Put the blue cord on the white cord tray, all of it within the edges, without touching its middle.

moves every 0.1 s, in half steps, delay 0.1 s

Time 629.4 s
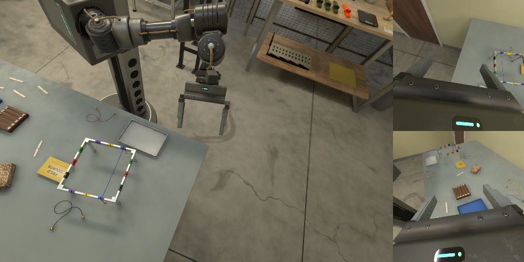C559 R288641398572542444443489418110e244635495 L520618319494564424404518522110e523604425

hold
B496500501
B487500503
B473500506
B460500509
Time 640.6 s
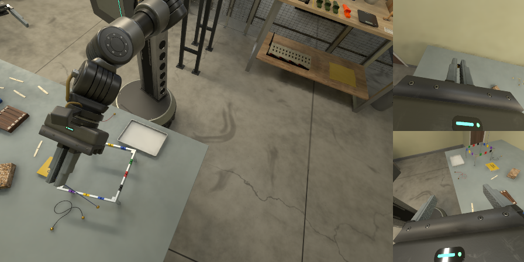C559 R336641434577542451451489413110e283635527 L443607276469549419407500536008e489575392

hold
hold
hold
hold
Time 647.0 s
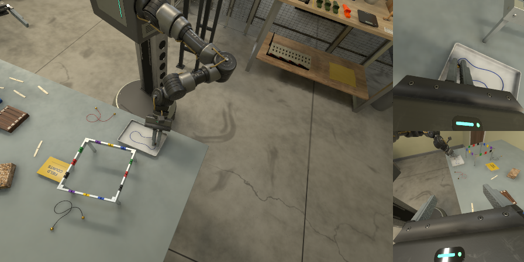C559 R336641434577542451451489413110e283635527 L483700345490573432401500515008e549640414

hold
hold
hold
hold
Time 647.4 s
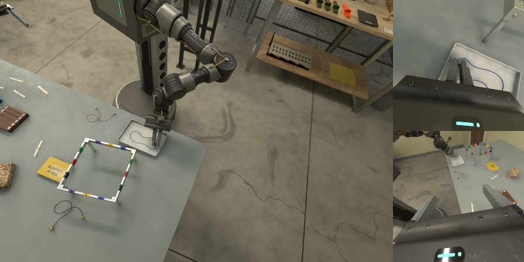C559 R336641434577542451451489413110e283635527 L483700345490573432401500515008e549640414

hold
hold
hold
hold
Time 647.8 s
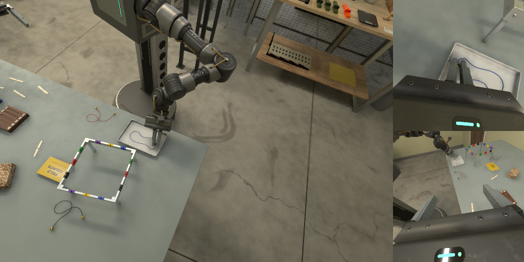C559 R336641434577542451451489413110e283635527 L483700345490573432401500515008e549640414

hold
hold
hold
hold
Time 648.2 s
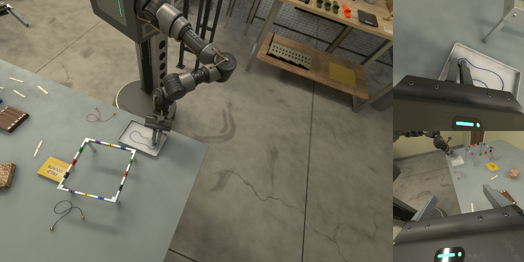C559 R336641434577542451451489413110e283635527 L483700345490573432401500515008e549640414

hold
hold
hold
hold
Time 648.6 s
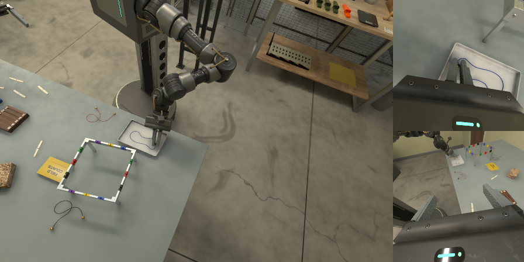C559 R336641434577542451451489413110e283635527 L483700345490573432401500515008e549640414

hold
hold
hold
hold
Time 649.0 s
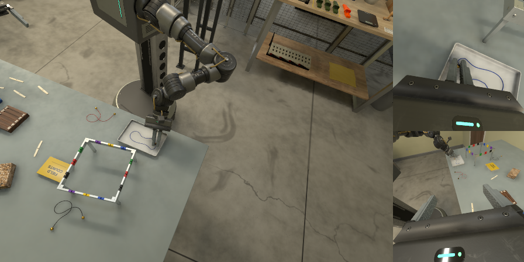C559 R336641434577542451451489413110e283635527 L483700345490573432401500515008e549640414

hold
hold
hold
L500500500500500500512
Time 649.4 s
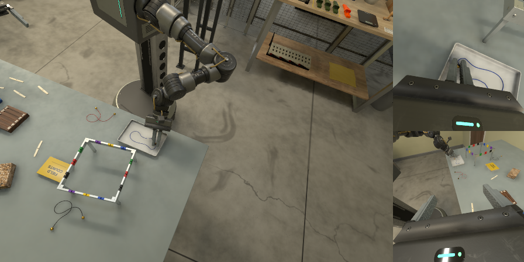C559 R336641434577542451451489413110e283635527 L483700345490573432401500515008e549640414

hold
hold
hold
L500490503
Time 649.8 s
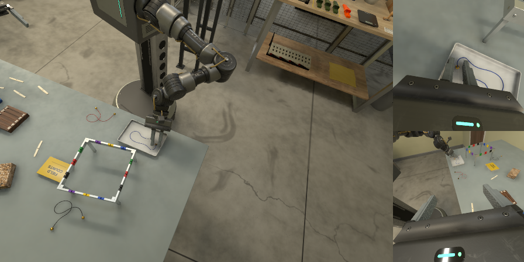C559 R336641434577542451451489413110e283635527 L483700345490573432401500515020e549640414

L501474508
L501452518500500500530
L503430531
L506418538e502472494
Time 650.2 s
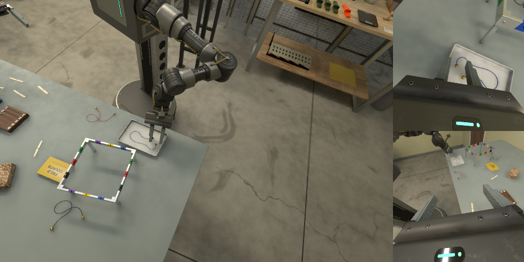C559 R336641434577542451451489413110e283635527 L483694347489573432401500516041e549639414

L507416542e503460493
L508430537e505450494
L506454525e504452495
L502474517e501460496
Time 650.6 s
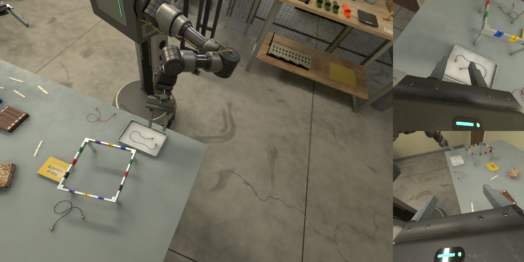C559 R336641434577542451451489413110e283635527 L485678355489572432401500516050e550633414

Re499498502 L501482511e501468498
L499488507e500478497
hold
hold
